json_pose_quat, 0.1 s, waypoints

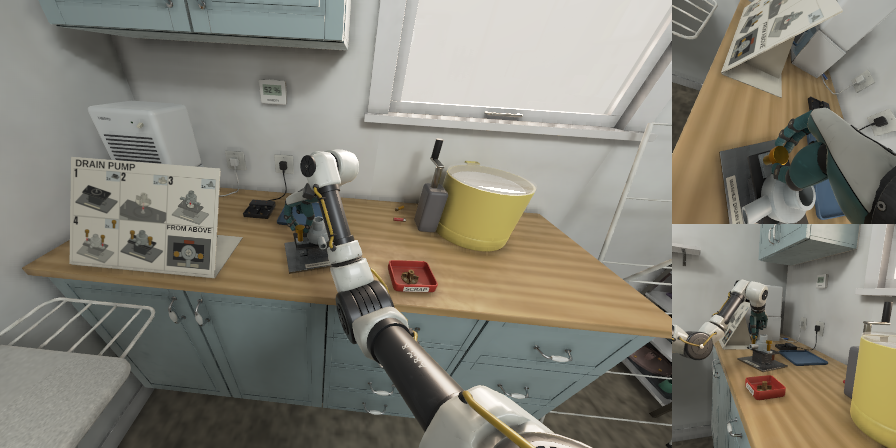R 636 -274 123, 0 0 -100, 85 52 0, 21, tips 13 28 124, 24 64 125, 6 64 125, -10 40 60, -21 40 54. Base. Head -32 28. Camera 121 -53 504, 69 -46 -55, -53 -85 5
{"arm": {"position": [0.636, -0.274, 0.123], "rotation": [0.000, -0.488, -0.873, -0.001], "gripper": 0.021, "thumb": [0.013, 0.028, 0.124], "index": [0.024, 0.064, 0.125], "middle": [0.006, 0.064, 0.125], "ring": [-0.010, 0.040, 0.060], "little": [-0.021, 0.040, 0.054]}, "base": [0.000, 0.000, 0.000], "head": [-0.557, 0.494]}

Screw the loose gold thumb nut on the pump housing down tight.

{"arm": {"position": [0.637, -0.273, 0.122], "rotation": [-0.003, -0.705, -0.709, -0.002], "gripper": 0.005, "thumb": [0.018, 0.047, 0.119], "index": [0.023, 0.056, 0.123], "middle": [0.005, 0.054, 0.122], "ring": [-0.010, 0.041, 0.057], "little": [-0.021, 0.041, 0.051]}, "base": [0.000, 0.000, 0.001], "head": [-0.547, 0.496]}
